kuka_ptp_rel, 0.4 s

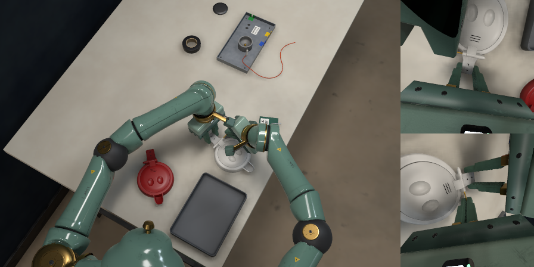R joints 120 15 -105 64 -72 54 -137, 721 21 29, 23 59 -77, 24 74 64, 1. L joints 110 10 -77 50 128 -116 -30, 692 71 17, -5 -18 -98, -94 33 -1, 25. Torso joints 113. Camera 142 -178 1331, 37 20 -91, 41 -91 -3

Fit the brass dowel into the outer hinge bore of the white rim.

R: PTP_REL {A1 0.29, A2 0.31, A3 -0.26, A4 1.22, A5 -0.41, A6 -0.66, A7 1.28}
R: GRIP(11.2)
L: PTP_REL {A1 0.00, A2 -0.03, A3 -0.01, A4 -0.06, A5 0.00, A6 0.00, A7 -0.03}
L: GRIP(0.2)
